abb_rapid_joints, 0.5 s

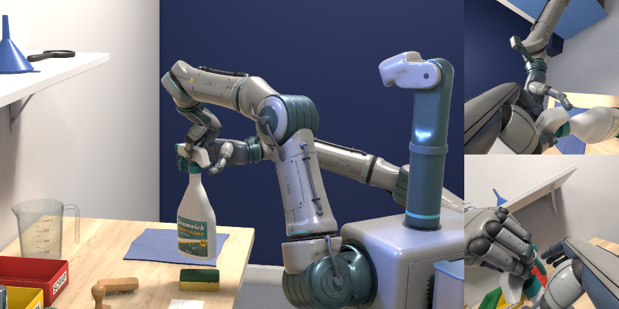R joints 97 16 97 59 -24 -42 29, 646 157 1196, -32 89 -33, 92 38 12, 84, tips 15 -2 122, 21 97 121, 4 97 123, -12 97 120, -28 97 101. L joints 158 -3 -10 70 65 -77 -76, 630 164 1228, 38 12 -92, -30 95 0, 18, tips 16 -24 121, 21 -57 122, 6 -57 122, -12 -56 119, -27 -54 107. Torso joints 776. Camera -936 949 1656, 85 -48 -24, -48 -87 2
T_ROB_R: MoveAbsJ [96.9,16.4,97.1,59.0,-23.9,-42.4,29.3], vmax, fine, tool0;
T_ROB_R: g_MoveTo 83.6;
T_ROB_R: Set_thumb [14.9,-1.8,122.3];
T_ROB_R: Set_index [21.2,96.6,121.2];
T_ROB_R: Set_middle [4.0,97.0,122.9];
T_ROB_R: Set_ring [-12.4,97.3,119.7];
T_ROB_R: Set_little [-28.4,96.8,100.9];
T_ROB_L: MoveAbsJ [158.4,-3.2,-10.1,70.0,64.8,-76.7,-76.1], vmax, fine, tool0;
T_ROB_L: g_MoveTo 17.7;
T_ROB_L: Set_thumb [16.3,-24.0,121.3];
T_ROB_L: Set_index [21.0,-56.8,121.5];
T_ROB_L: Set_middle [5.7,-56.6,122.1];
T_ROB_L: Set_ring [-11.9,-55.8,118.9];
T_ROB_L: Set_little [-27.1,-53.7,106.6];
Set_torso [775.8];

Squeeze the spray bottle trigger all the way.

T_ROB_R: MoveAbsJ [97.4,15.6,95.3,61.0,-25.2,-38.7,29.6], vmax, fine, tool0;
T_ROB_R: g_MoveTo 74.0;
T_ROB_R: Set_thumb [15.0,3.0,122.3];
T_ROB_R: Set_index [21.2,92.6,121.9];
T_ROB_R: Set_middle [4.0,92.8,122.9];
T_ROB_R: Set_ring [-12.4,92.2,119.7];
T_ROB_R: Set_little [-27.9,90.7,103.2];
T_ROB_L: MoveAbsJ [158.8,-3.3,-10.1,70.1,64.8,-76.9,-75.9], vmax, fine, tool0;
T_ROB_L: g_MoveTo 3.0;
T_ROB_L: Set_thumb [17.1,-63.2,103.2];
T_ROB_L: Set_index [19.4,-28.7,107.7];
T_ROB_L: Set_middle [5.3,-45.6,116.8];
T_ROB_L: Set_ring [-11.7,-50.3,116.2];
T_ROB_L: Set_little [-27.2,-53.7,106.6];
